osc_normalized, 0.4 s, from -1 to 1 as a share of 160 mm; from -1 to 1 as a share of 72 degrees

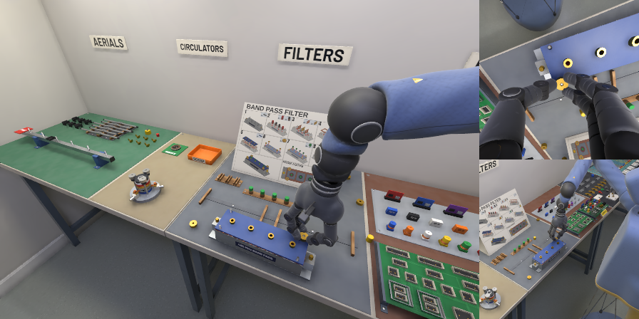R 531 -29 85, 3 5 -100, 47 88 6, 9, tips 0 -15 174, 15 17 177, -15 17 178. Camera 139 25 577, 78 27 -57, 32 -95 0

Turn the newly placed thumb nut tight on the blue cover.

[0.000, 0.000, 0.000, 0.000, 0.000, 0.000, 0.81, 0.000, -0.128, 0.056, 0.000, 0.135, 0.057, 0.000, 0.168, 0.070]
